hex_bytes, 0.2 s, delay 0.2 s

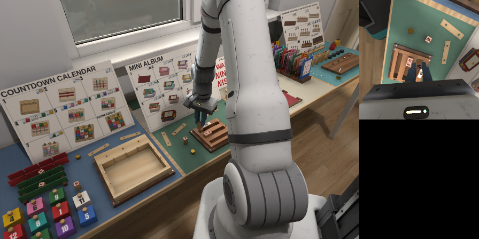R 67 588 668, -1 100 0, -84 -1 53, 15. Base. Camera 1416, -2 65 76, 100 3 0

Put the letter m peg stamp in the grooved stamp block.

7A28128278077F992AF06800800800
